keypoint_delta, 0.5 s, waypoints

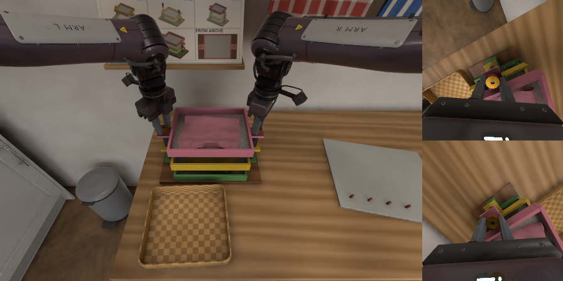R 150 408 437, 0 100 0, -52 0 -85, 27. L -154 409 437, 0 100 0, 52 0 85, 29. Base. Head 0 47. Camera 594, 0 73 68, 100 0 0

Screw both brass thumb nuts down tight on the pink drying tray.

R500500500511499511488499490 L500500501512499509488499489 B500500500
